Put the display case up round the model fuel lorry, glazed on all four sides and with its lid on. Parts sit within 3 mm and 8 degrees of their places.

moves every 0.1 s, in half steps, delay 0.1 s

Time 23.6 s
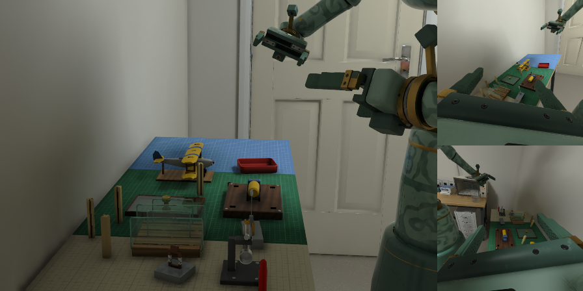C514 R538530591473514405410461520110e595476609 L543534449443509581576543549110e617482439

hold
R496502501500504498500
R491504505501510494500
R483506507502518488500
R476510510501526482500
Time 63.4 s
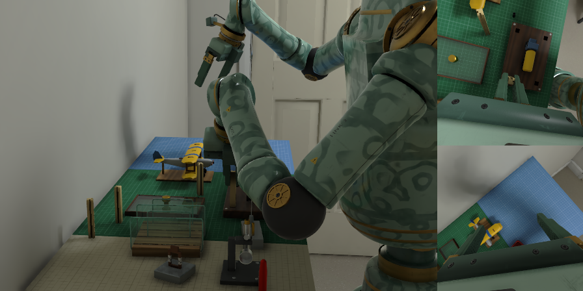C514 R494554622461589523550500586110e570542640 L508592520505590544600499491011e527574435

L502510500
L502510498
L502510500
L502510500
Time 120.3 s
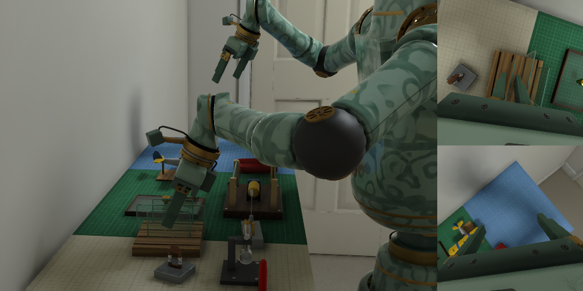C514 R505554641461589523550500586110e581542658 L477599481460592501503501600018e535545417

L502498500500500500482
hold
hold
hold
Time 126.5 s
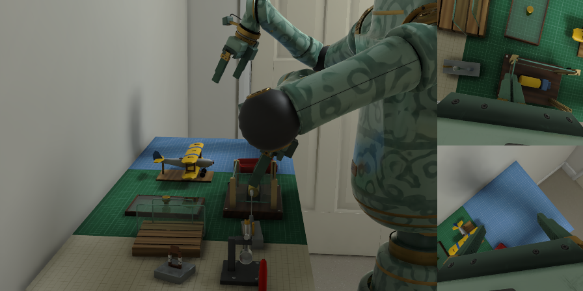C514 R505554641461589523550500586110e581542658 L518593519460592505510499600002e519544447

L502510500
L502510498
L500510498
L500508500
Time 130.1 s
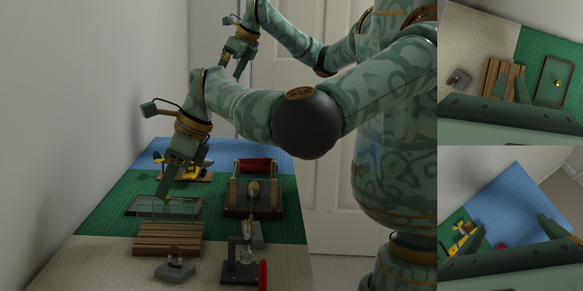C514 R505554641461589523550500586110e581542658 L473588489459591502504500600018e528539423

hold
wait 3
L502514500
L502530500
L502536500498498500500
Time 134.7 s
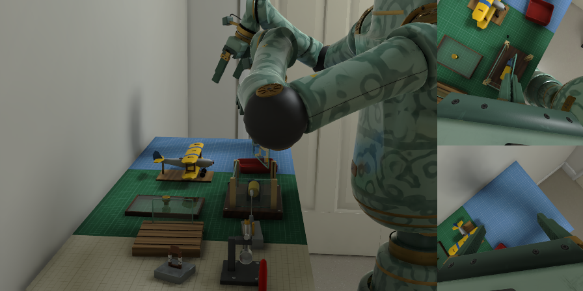C514 R505554641461589523550500586110e581542658 L523572532494591541599500516002e520541440

L543504533500532500500
L529518523500522500500
L516530510500512500500
L506522502
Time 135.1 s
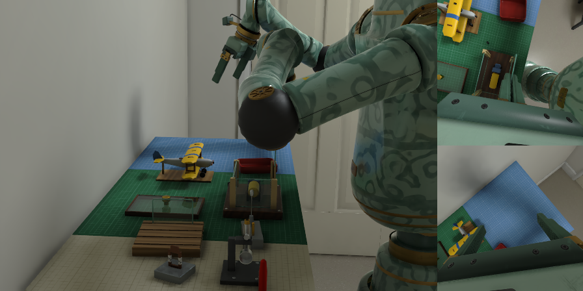C514 R505554641461589523550500586110e581542658 L532575539503591541600500492002e519545447

hold
hold
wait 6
L500502500
L500506500500500498500
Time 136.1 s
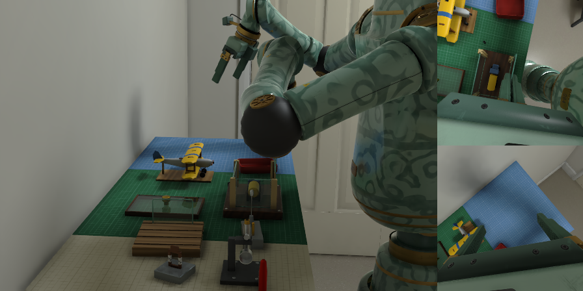C514 R505554641461589523550500586110e581542658 L532576539503591542600500491002e519546447

L500508498
L498510498
L500510500
L502510500
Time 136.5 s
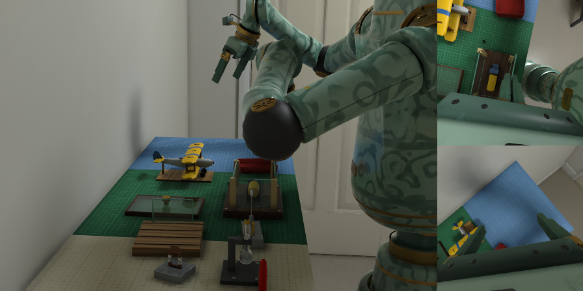C514 R505554641461589523550500586110e581542658 L532578539504591542600499491002e520547447

L502510500
L500510500
L500510500
L500510498
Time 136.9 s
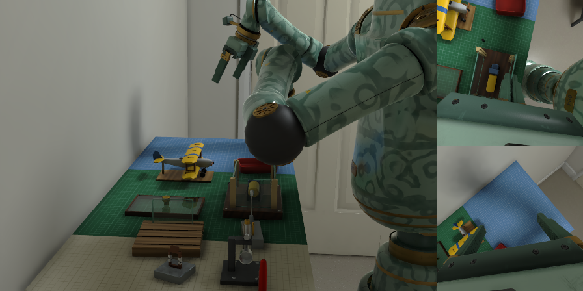C514 R505554641461589523550500586110e581542658 L532581539504591542600499491002e521549447

L500510498
L502510500
L502510500
L502510500
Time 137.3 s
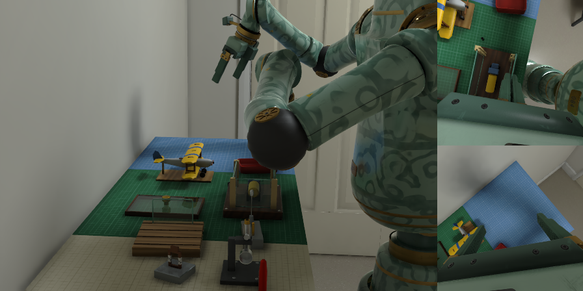C514 R505554641461589523550500586110e581542658 L532583539504591542600499491002e522551446

L500510500
L500510500
L500510500e510516498
L502510498e510516498
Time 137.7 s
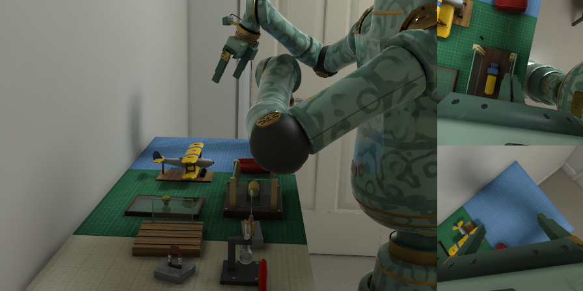C514 R505554641461589523550500586110e581542658 L532586539504591542600499491002e524553446

L502510498e506510498
L502510500
L500510500
L500510500
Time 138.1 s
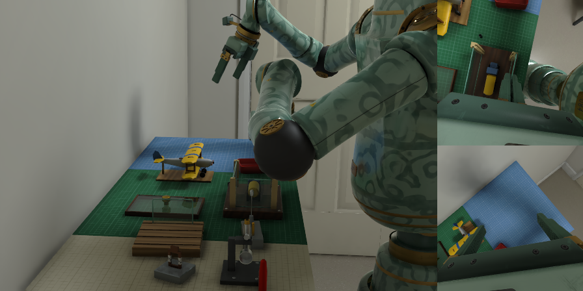C514 R505554641461589523550500586110e581542658 L532588539504591542600499491002e524555446

L500510500
L500510500
L502510500
L502510498
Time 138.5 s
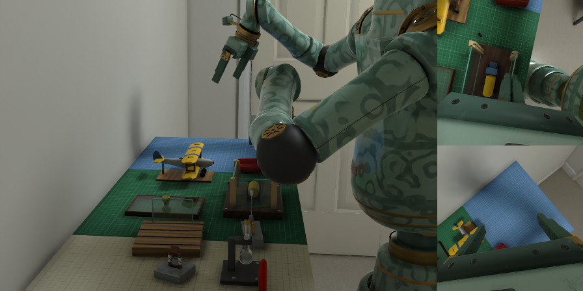C514 R505554641461589523550500586110e581542658 L532590539504591542600499491002e526557446

L500510498
L500510500
L502510500
L502510500
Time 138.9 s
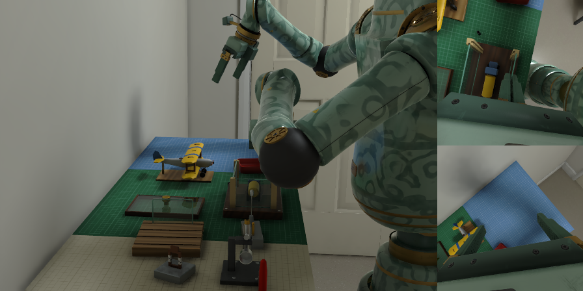C514 R505554641461589523550500586110e581542658 L532593539504591542600499491002e527558445

L502510498
L502510498
L502508500
L500504500
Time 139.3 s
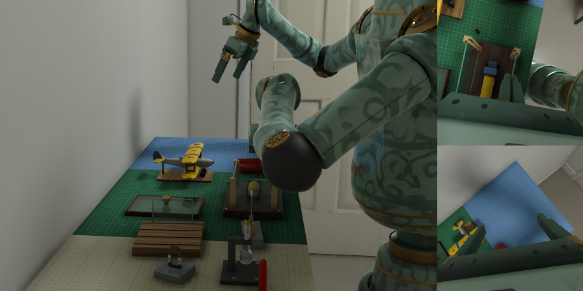C514 R505554641461589523550500586110e581542658 L532595539504591542600500491002e528559445

hold
hold
L502502500500500500516
hold
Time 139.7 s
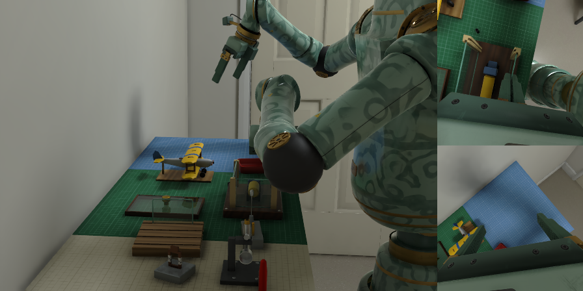C514 R505554641461589523550500586110e581542658 L532595539504591542600500491002e528559445

hold
hold
hold
hold
L500476500
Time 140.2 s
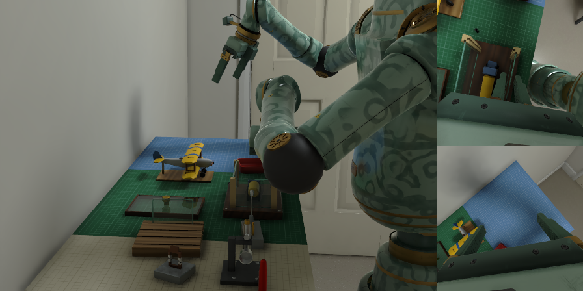C514 R505554641461589523550500586110e581542658 L532595539504591542600500491018e528560445

L498452498500498500500
L488436492500490500500
L477434483500482500500
L465454475500472500500
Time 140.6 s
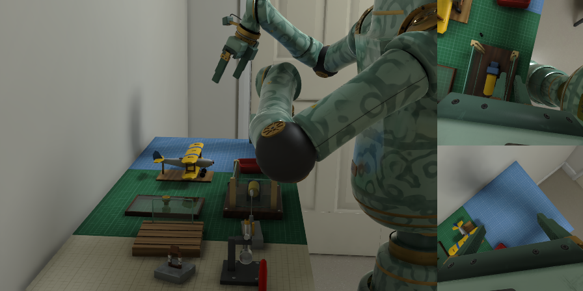C514 R505554641461589523550500586110e581542658 L531587538503591542600499494018e524554445

L459478471500466500500
L457494469500462500500e509494470
L455498467500462500500e511498472
L455500467500462500500
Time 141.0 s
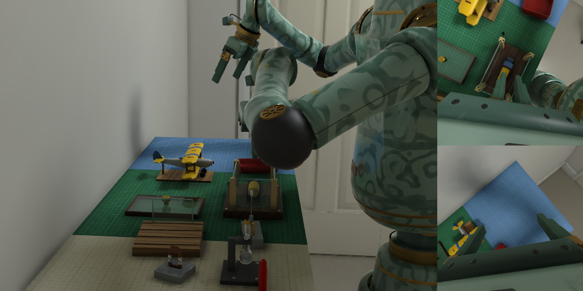C514 R505554641461589523550500586110e581542658 L522581532493591541598499518018e523548439

L455500467500462502500
L455500467500462502500
L455500465500462502500
L455498465500462500500
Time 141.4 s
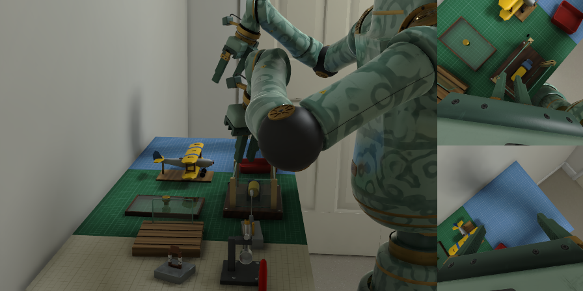C514 R505554641461589523550500586110e581542658 L513581525482591538589499545018e525547434

L457498465500462500500
L457500465500462500500
L455500465498462502500
L457498465498462502500
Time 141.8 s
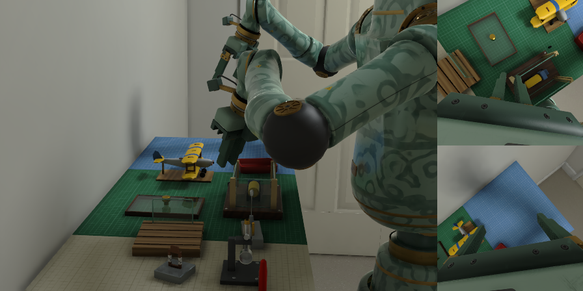C514 R505554641461589523550500586110e581542658 L502581517471591530571499570018e526544429

L457498465500462502500
L457500465500462500500
L457500465500462500500
L457498465500462502500
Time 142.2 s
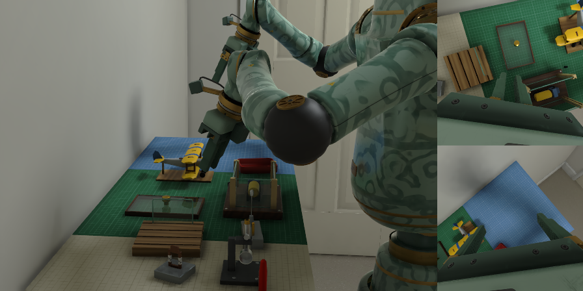C514 R505554641461589523550500586110e581542658 L494581510464591522552500586018e526543428

L459498463500462502500
L459498463500462500500
L459500463500464500500
L461506465498464502500
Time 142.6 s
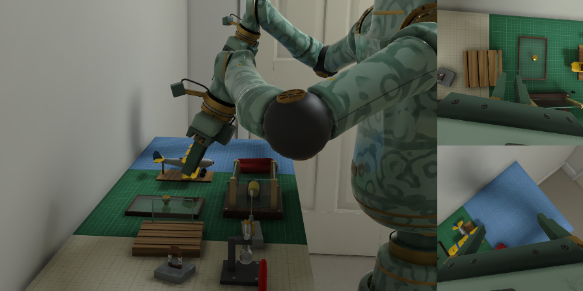C514 R505554641461589523550500586110e581542658 L483581502459591510522499598018e526540427

L467516469498468502500
L481530481500480500500
L494538494
L500526500
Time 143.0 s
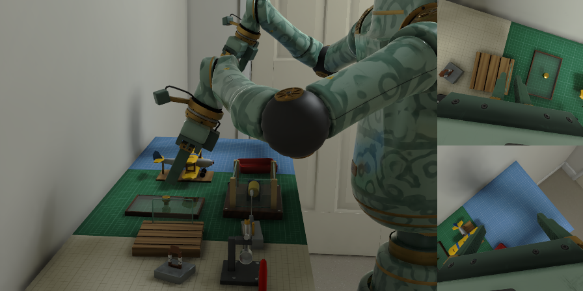C514 R505554641461589523550500586110e581542658 L477586496458591502503500600018e526542428

hold
hold
hold
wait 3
L502514498
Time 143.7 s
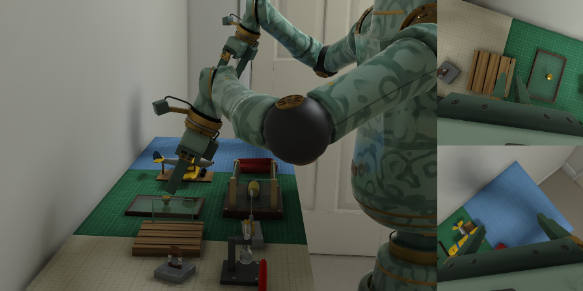C514 R505554641461589523550500586110e581542658 L477588497458591502504500600018e526543428

L502530498
L502536498498500502500e510526502
L502534500
L502530500
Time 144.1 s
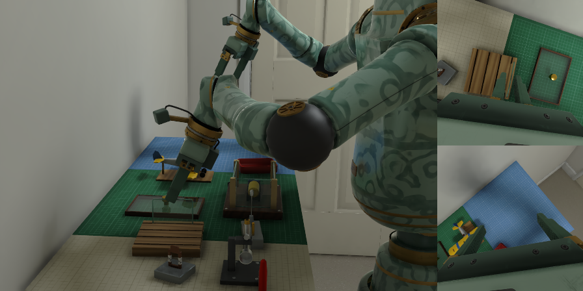C514 R505554641461589523550500586110e581542658 L477594496457590501503501600018e528547429

L500524500
L502514500
L500506500
hold
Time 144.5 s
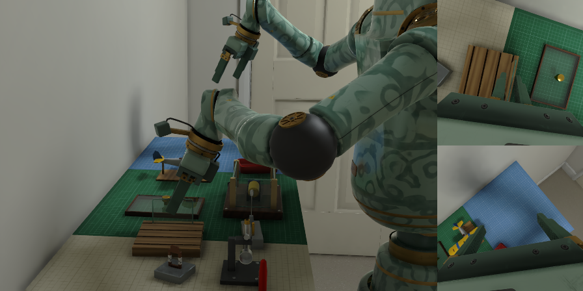C514 R505554641461589523550500586110e581542658 L477598496457590501503501600018e529549429

L502498498500500500482
L502498498
hold
hold
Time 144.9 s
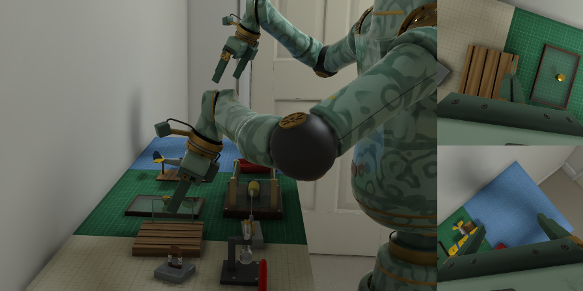C514 R505554641461589523550500586110e581542658 L478599496457590501504501600002e529549429

hold
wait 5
L500480498
L500456498
L500428500
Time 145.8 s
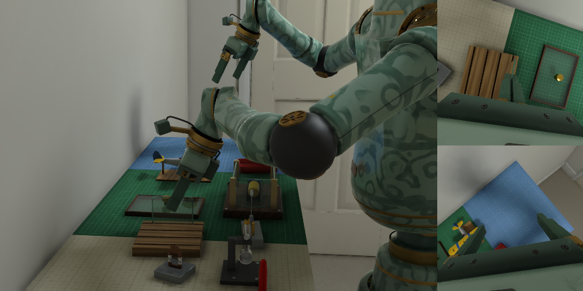C514 R505554641461589523550500586110e581542658 L477596496457590501503501600002e529548429

L502412504
L513410518
L527420535500502500500
L544444557
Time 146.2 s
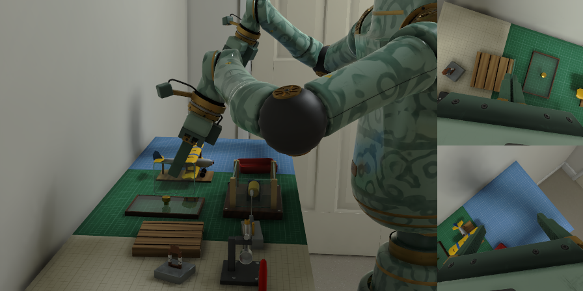C514 R505554641461589523550500586110e581542658 L480577500457590501504501600002e523537430

L556466572502502500500
L562482580
L564492580500502500500
L566496582500504500500
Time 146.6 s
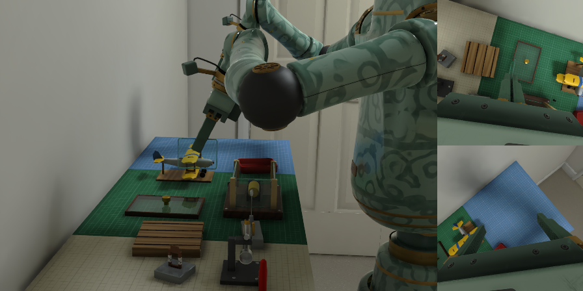C514 R505554641461589523551500586110e581542658 L491572514457590502505500600002e518533439

L564498580
L564498580
L564498580502502500500e487484592
L564498582502504500500e493486594
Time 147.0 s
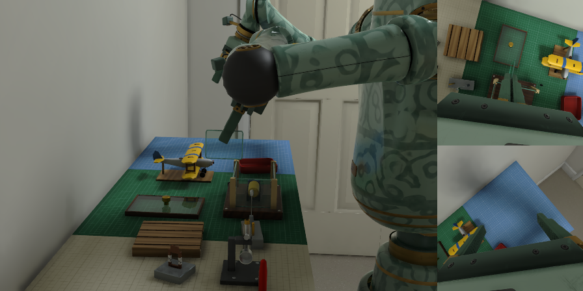C514 R505554641461589523551500586110e581542658 L506572533457590503507500600002e512527461

L564500580e499482594
L562500576500502500500e505482592
L558504572
L539516547502502500500
